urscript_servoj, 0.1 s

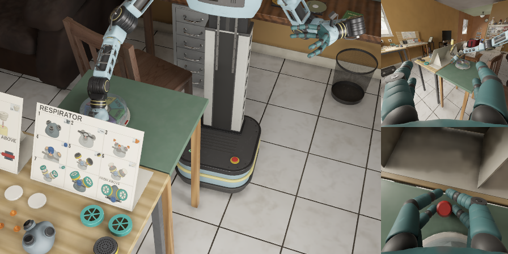R joints 43 35 -51 46 63 -33 82, 659 -357 33, 60 9 -79, 16 -99 0, 3, tips 19 -10 129, 19 9 128, -19 21 131, -19 -21 132. L joints -25 18 67 125 127 -96 33, 290 350 396, 58 -81 -7, -81 -58 -2, 112, tips 19 66 131, 19 -66 131, -19 -66 131, -19 66 131. Torso joints 763. Base. Camera 1819 370 1451, -67 -20 -71, -28 96 0
servoj([0.7445, 0.6076, -0.8918, 0.8100, 1.0930, -0.5684, 1.4246]) # right
rq_move(247) # right
set_thumb([0.019, -0.010, 0.129]) # right
set_index([0.019, 0.009, 0.128]) # right
set_middle([-0.019, 0.021, 0.131]) # right
set_ring([-0.019, -0.021, 0.132]) # right
servoj([-0.4421, 0.3099, 1.1650, 2.1901, 2.2197, -1.6824, 0.5784]) # left
rq_move(0) # left
set_thumb([0.019, 0.066, 0.131]) # left
set_index([0.019, -0.066, 0.131]) # left
set_middle([-0.019, -0.066, 0.131]) # left
set_ring([-0.019, 0.066, 0.131]) # left
set_torso([0.763])
set_base([0.000, 0.000, 0.0000])

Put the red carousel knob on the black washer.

servoj([0.6773, 0.7922, -0.8763, 1.1526, 0.9512, -0.6735, 1.7087]) # right
rq_move(255) # right
set_thumb([0.019, -0.004, 0.127]) # right
set_index([0.019, 0.001, 0.125]) # right
set_middle([-0.019, 0.001, 0.124]) # right
set_ring([-0.019, -0.002, 0.125]) # right
servoj([-0.4430, 0.3083, 1.1664, 2.1913, 2.2205, -1.6834, 0.5779]) # left
set_base([0.000, 0.000, 0.0003])
